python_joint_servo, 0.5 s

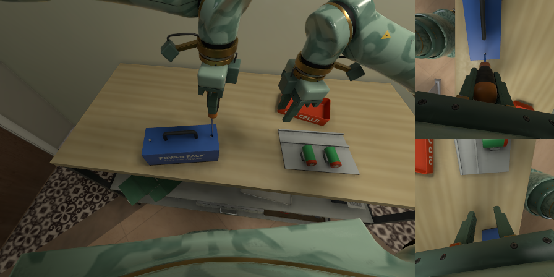R joints 81 54 -66 120 -141 131 106, 421 -244 191, 0 0 -100, -100 1 0, 34. L joints 122 3 -106 91 -93 91 128, 425 -47 234, 1 1 -100, 96 -29 1, 28. Torso joints 319. Base. Camera 142 -6 521, 54 -5 -84, -9 -100 0
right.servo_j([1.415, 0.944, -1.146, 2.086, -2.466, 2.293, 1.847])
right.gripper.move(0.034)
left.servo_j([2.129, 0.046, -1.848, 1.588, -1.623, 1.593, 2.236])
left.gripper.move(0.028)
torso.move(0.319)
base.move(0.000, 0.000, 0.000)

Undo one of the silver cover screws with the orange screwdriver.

right.servo_j([1.415, 0.944, -1.147, 2.084, -2.467, 2.293, 1.846])
left.servo_j([2.145, 0.051, -1.837, 1.581, -1.607, 1.610, 1.892])
left.gripper.move(0.000)
